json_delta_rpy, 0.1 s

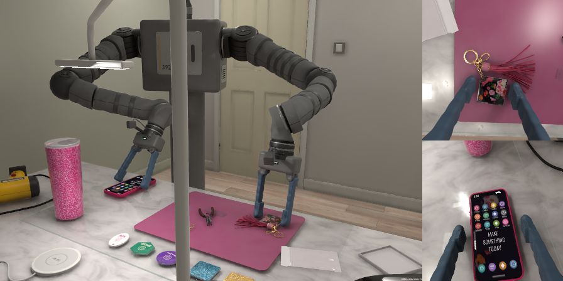R 452 -60 27, 57 -23 -79, -37 -93 0, 100. L 605 392 24, 18 -9 -98, -43 -90 0, 61. Camera 1478 416 446, -95 -20 -25, -21 98 0

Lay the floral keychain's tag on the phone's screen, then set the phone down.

{"right": {"position": {"x": 0.0, "y": -0.1, "z": 0.0}, "grip": 0.48}, "left": {"position": {"x": 0.1, "y": -0.1, "z": 0.0}, "grip": 0.37}}
